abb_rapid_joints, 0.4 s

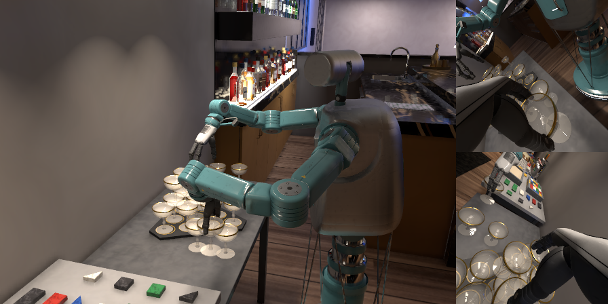R joints 83 14 -58 75 75 -75 -14, 582 0 275, 1 0 -100, 41 91 0, 96, tips 15 -9 124, 21 103 125, 4 103 126. L joints 55 70 -45 95 111 -82 -73, 435 352 196, 1 1 -100, 0 100 1, 80, tips 15 0 125, 21 -95 126, 4 -95 125. Torso joints 270. Base. Camera 81 1377 783, 27 -91 -31, -96 -28 1
T_ROB_R: MoveAbsJ [82.9,14.4,-58.2,74.8,74.9,-75.0,-14.0], vmax, fine, tool0;
T_ROB_R: g_MoveTo 96.0;
T_ROB_R: Set_thumb [14.8,-8.6,123.6];
T_ROB_R: Set_index [20.8,102.7,125.2];
T_ROB_R: Set_middle [4.0,102.6,125.6];
T_ROB_L: MoveAbsJ [54.9,70.3,-44.5,95.2,111.3,-82.1,-72.6], vmax, fine, tool0;
T_ROB_L: g_MoveTo 80.1;
T_ROB_L: Set_thumb [15.1,-0.1,124.6];
T_ROB_L: Set_index [21.0,-95.4,125.6];
T_ROB_L: Set_middle [3.9,-94.9,125.3];
Set_torso [269.9];
Set_base [0.0,0.0,0.0];

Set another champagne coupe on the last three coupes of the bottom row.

T_ROB_R: MoveAbsJ [77.5,29.1,-53.5,85.6,78.0,-76.7,-15.9], vmax, fine, tool0;
T_ROB_R: Set_thumb [14.8,-9.0,124.8];
T_ROB_R: Set_index [20.7,103.0,125.5];
T_ROB_R: Set_middle [4.0,102.4,125.6];
T_ROB_L: MoveAbsJ [63.5,58.6,-45.6,101.5,104.6,-83.8,-53.8], vmax, fine, tool0;
T_ROB_L: g_MoveTo 65.2;
T_ROB_L: Set_thumb [15.2,-12.6,125.4];
T_ROB_L: Set_index [20.3,-86.3,126.7];
T_ROB_L: Set_middle [4.2,-89.6,125.3];
Set_base [0.2,0.0,0.0];
